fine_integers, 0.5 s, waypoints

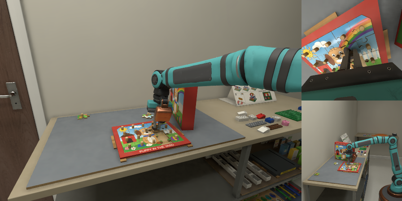R 630 395 43, -4 10 -99, 14 -98 -10, 10. Camera -70 429 400, 95 0 -31, 0 -100 1
62990,39534,4316,-30344,-2188,467,1048

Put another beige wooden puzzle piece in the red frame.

62919,39735,3896,-31093,-2234,139,27
